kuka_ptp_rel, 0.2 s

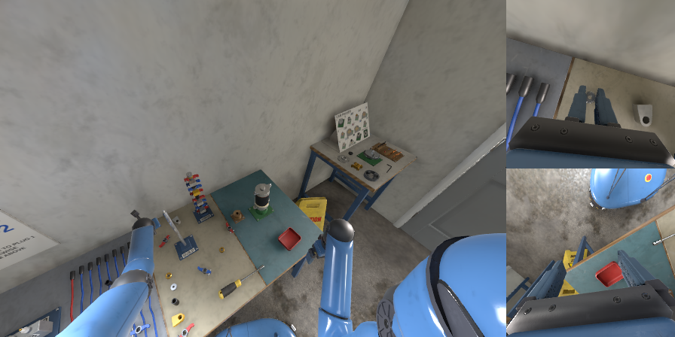R joints 26 -12 125 0 -113 -26, 321 -331 180, 0 0 -100, 0 100 0, 94. L joints 18 29 41 -9 -39 -163, 659 425 46, 47 26 -85, 48 -88 0, 19. Torso joints 790. Base. Camera 112 -15 939, 70 -13 -70, -19 -98 0

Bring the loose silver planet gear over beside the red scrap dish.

R: PTP_REL {A1 -0.11, A2 0.08, A3 -0.09, A4 -0.03, A5 -0.02, A6 0.10}
L: PTP_REL {A1 -0.08, A2 -6.07, A3 13.61, A4 1.08, A5 -7.51, A6 -1.48}
L: GRIP(0.0)
